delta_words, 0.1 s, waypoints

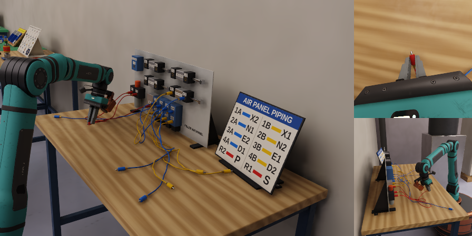R -376 569 1567, -20 94 -29, -82 0 57, 13. Base. Camera 617, 2 32 95, 100 -5 0

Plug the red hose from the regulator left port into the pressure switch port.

R left 37 up 44 near 17 ccw 13 close 12 B500500500
